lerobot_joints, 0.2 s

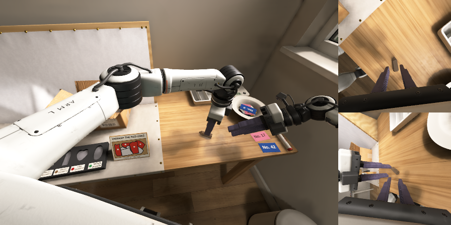R joints 76 50 -93 76 -43 66 0, 501 -162 86, -9 76 -64, 8 -64 -76, 26. L joints 83 -6 -92 57 -95 85 144, 505 -68 61, 0 0 -100, 99 -16 0, 38. Torso joints 303. Base. Head 15 48. Camera 146 20 529, 65 17 -74, 26 -97 0
{"right_j1.pos": 76.0, "right_j2.pos": 50.4, "right_j3.pos": -92.7, "right_j4.pos": 75.5, "right_j5.pos": -43.0, "right_j6.pos": 65.8, "right_j7.pos": 0.1, "right_grip.pos": 20, "left_j1.pos": 83.0, "left_j2.pos": -6.0, "left_j3.pos": -92.2, "left_j4.pos": 56.9, "left_j5.pos": -94.9, "left_j6.pos": 85.2, "left_j7.pos": 144.3, "left_grip.pos": 30, "t1.pos": 302.8, "forward.pos": 0.0, "left.pos": 0.0, "turn_left.pos": 0.0, "pan.pos": 15.0, "tilt.pos": 47.9}

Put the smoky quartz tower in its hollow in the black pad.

{"right_j1.pos": 76.0, "right_j2.pos": 50.4, "right_j3.pos": -92.7, "right_j4.pos": 75.5, "right_j5.pos": -43.0, "right_j6.pos": 65.8, "right_j7.pos": 0.1, "right_grip.pos": 20, "left_j1.pos": 82.5, "left_j2.pos": -5.8, "left_j3.pos": -92.4, "left_j4.pos": 56.8, "left_j5.pos": -95.2, "left_j6.pos": 84.6, "left_j7.pos": 144.1, "left_grip.pos": 30, "t1.pos": 302.7, "forward.pos": 0.0, "left.pos": 0.0, "turn_left.pos": 0.0, "pan.pos": 14.9, "tilt.pos": 47.9}
